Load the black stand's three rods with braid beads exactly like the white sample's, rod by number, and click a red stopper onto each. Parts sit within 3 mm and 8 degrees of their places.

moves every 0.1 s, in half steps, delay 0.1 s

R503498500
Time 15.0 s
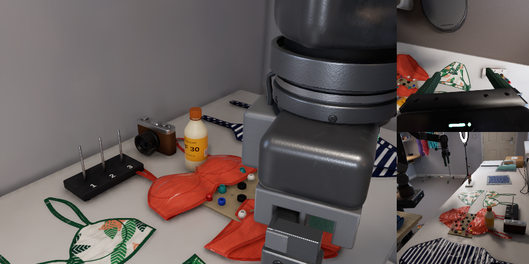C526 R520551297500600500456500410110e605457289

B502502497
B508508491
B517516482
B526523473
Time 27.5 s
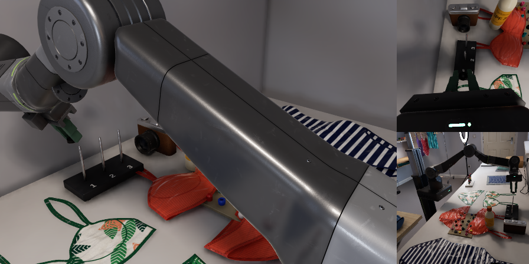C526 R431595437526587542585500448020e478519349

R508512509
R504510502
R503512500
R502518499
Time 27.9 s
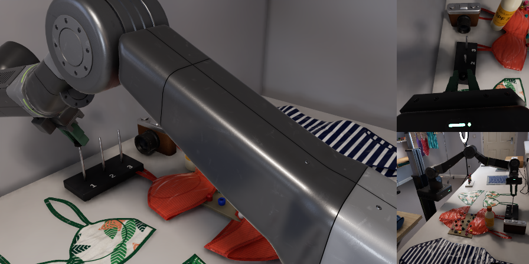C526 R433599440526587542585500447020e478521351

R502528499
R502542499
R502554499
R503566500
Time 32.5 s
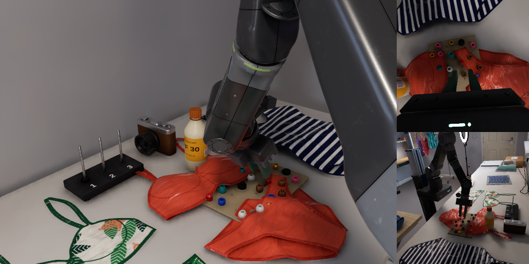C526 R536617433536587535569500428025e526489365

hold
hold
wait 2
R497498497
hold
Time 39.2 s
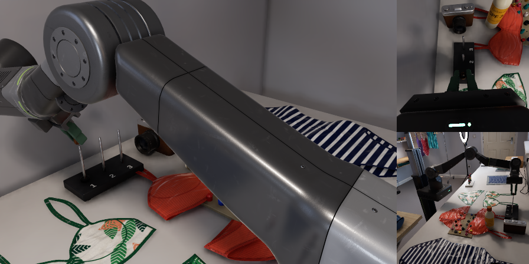C526 R433597439530587540580500440016e477524352

R502512499
R502518499
R502524499
R502538499
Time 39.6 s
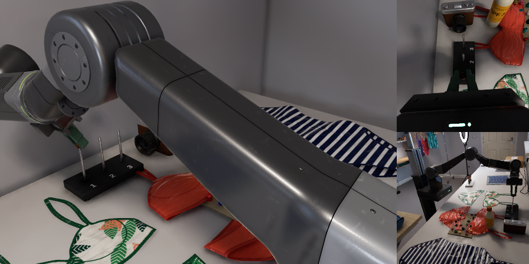C526 R433600439530587540580500440016e477525352

R502548499
R502558499
R502562499
R502552499
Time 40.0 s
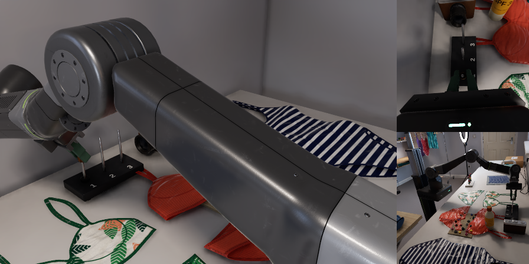C526 R433611439530586540580499440016e475530353

R502536499
R503520500
R503510500501500502510
R502502499501500502509
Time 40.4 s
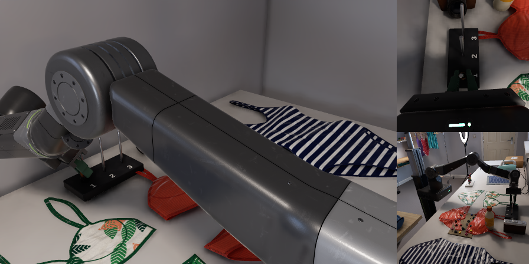C526 R433619439530586540580500440016e474535354

R502498499
hold
hold
hold
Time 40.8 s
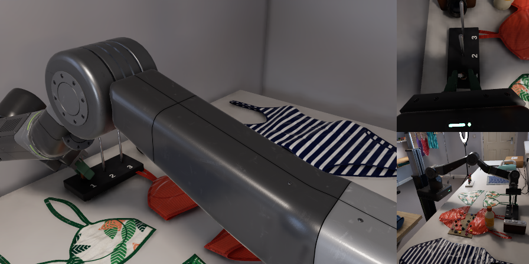C526 R433620439530586541580500440025e474535354

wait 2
R503470497
R503440497
R502412499
R502400499499502498500
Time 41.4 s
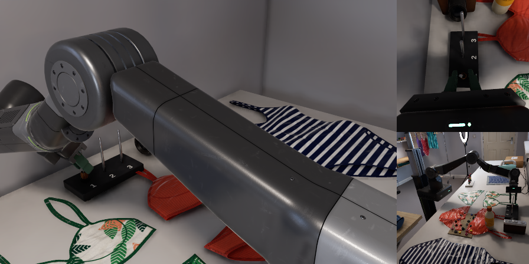C526 R433614439530586541580501440025e475531353

R502392499500508500500
R506396498500514500500
R517408501500518500500
R534428502500522500500
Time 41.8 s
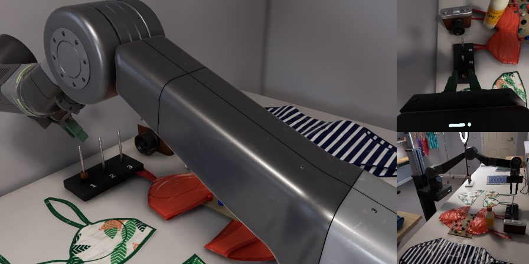C526 R433595439531586540578501438025e477523352

R565454507500526500500
R593476512500530500500
R610492516500534500500
R611498514500536500497
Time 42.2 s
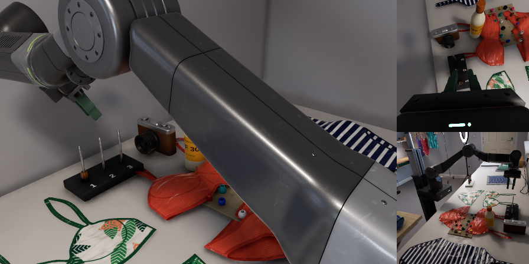C526 R443582440537586534566501425025e483516354

R610502513499536498500
R607502513499536498500
R604500513500538500500
R604500513500538500500
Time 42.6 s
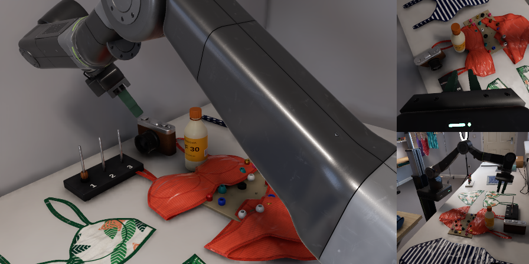C526 R469582444546587521541500409022e493509359

R603500511500538500500
R601500512500536500500
R600500511500536500500
R600500511500538500500
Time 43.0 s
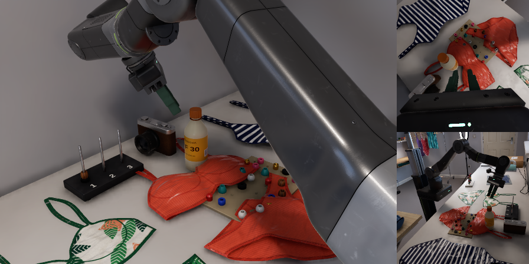C526 R490583447549587508514501401022e502505364

R598500512500538500500
R598500512500536500500
R600500511499536498500
R600500511500538500500
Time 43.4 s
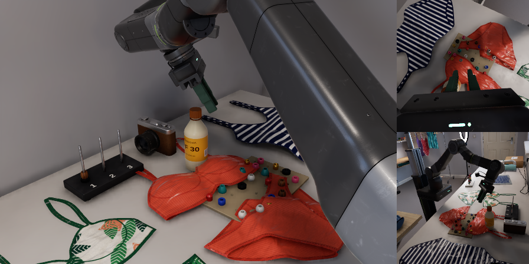C526 R512583450549587494487500401022e513505371

R601500512500538500500
R603504511500536500500
R597524511500534500500
R587544509499534498500
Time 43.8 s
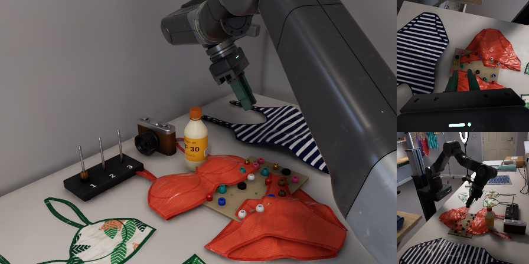C526 R534584453545587480460500409022e524507378

R565570507499534498500
R545588503500532500500
R527594500502528499500
R517590498502524499500
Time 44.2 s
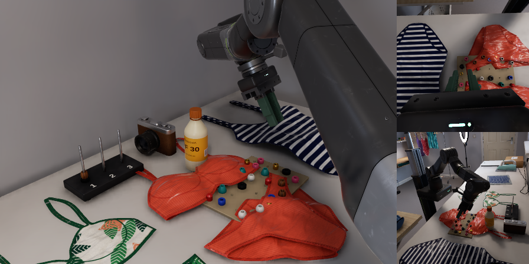C526 R549598455539587469438499421022e533517386

R509578498500518500500
R503560497501512502500
R499540498
R500524497
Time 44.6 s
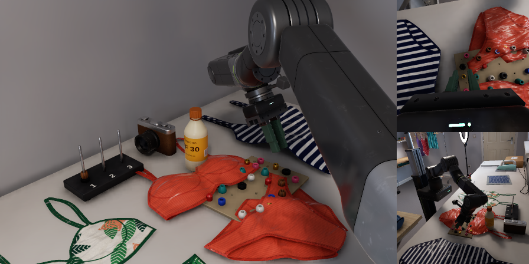C526 R551615455534587464427500431022e535528391

R500510497
R500502497
hold
hold
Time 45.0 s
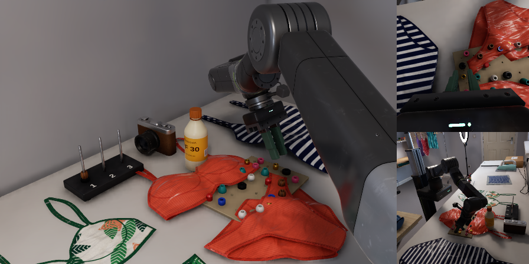C526 R551619455534587464427500431022e535530392

hold
hold
R496498495
hold
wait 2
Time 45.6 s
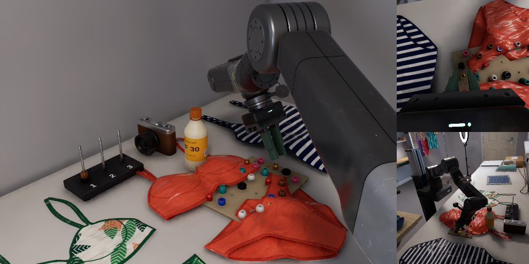C526 R551619455534587464427500431022e534530392

R502516499
R501532502
R500534500
R499524498
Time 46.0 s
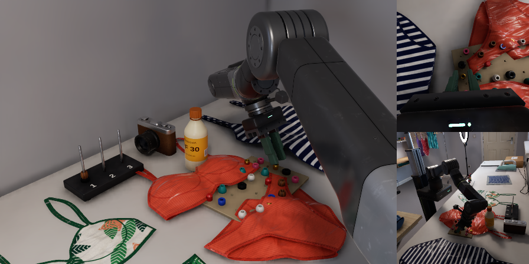C526 R551624455534587464427500431022e534533392

R500516497
R500508497
R499502498
hold
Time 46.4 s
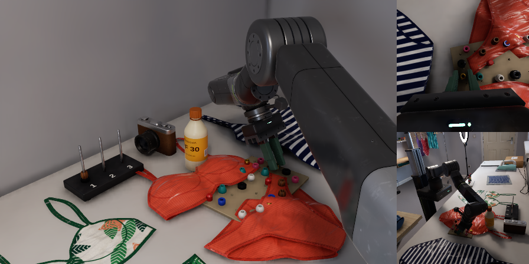C526 R551627455534587464427500431022e534536393

hold
R500496497500500500478
hold
R502498499
hold
R500498497
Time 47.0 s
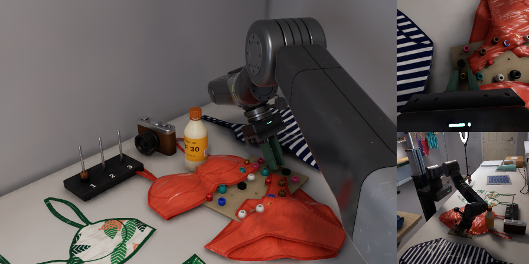C526 R551627455534587464427500431013e534536393

hold
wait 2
R499470496500502500500
R496442495500508500500
R485422486502520499500
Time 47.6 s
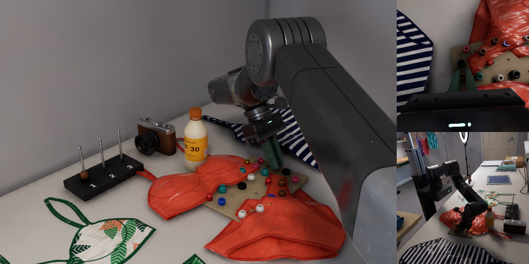C526 R551625455534587463427500432013e534535393

R475420474500532500500
R465422469500538500500
R461430468498538501500
R452442470497538500500
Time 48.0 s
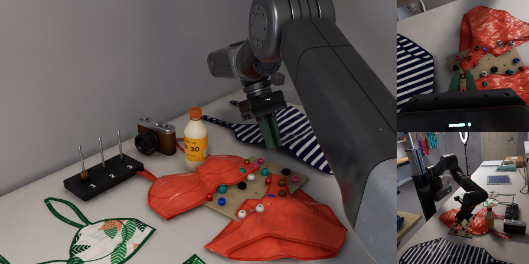C526 R547611452527587459417500445013e535524390

R444450475500538500500
R438462480500538500500
R436470482498538501500
R434480486498540501500
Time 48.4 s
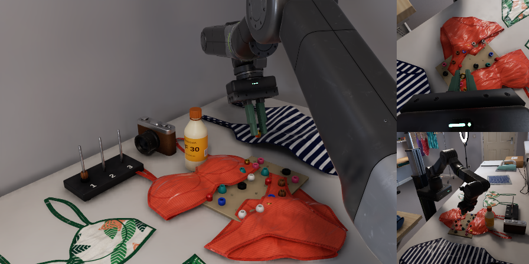C526 R534598446513587452403501474013e533517386

R431484488500540500500
R431488491500538500500
R432490493501538502500
R432492493501538502500
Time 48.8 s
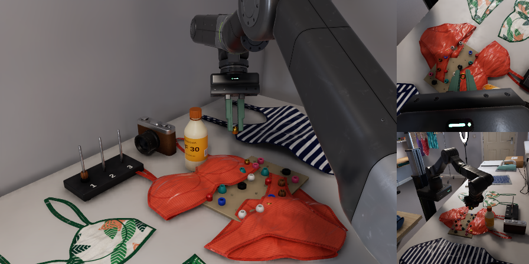C526 R520595444499586450400501503013e530516385

R434492491501538502500
R435492493500538500500
R435492493500538500500
R435492493501538502500
